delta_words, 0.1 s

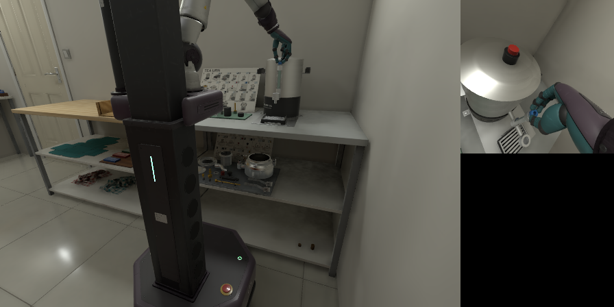R 247 -33 1150, -4 100 6, 99 3 16, 9, tips 16 34 124, 24 56 126, 6 59 125, -10 43 56, -22 41 51. Base. Camera 1044, -1 37 93, 100 2 0

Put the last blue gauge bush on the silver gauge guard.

R down 1 near 1 tipaway 0 close 9t501510497i498494498m501497498r500500500l500500500 B500500500
